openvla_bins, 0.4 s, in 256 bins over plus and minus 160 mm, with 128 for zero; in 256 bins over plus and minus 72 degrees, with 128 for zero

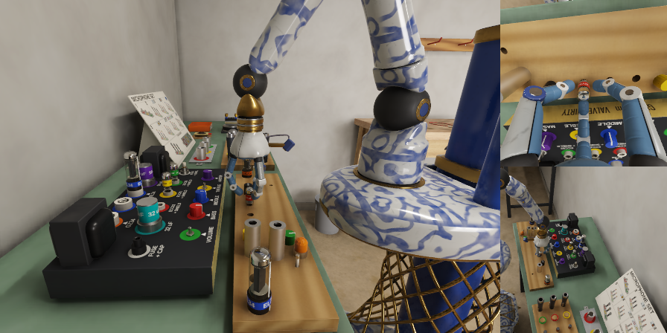R 0 58 622, 0 95 32, -54 27 -80, 33, tips 0 -24 146, 21 12 146, -21 12 147. Base. Camera 318, 1 -95 -32

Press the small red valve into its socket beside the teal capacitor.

128 129 128 128 128 128 48 128 131 128 126 127 128 131 127 128 128 128 128
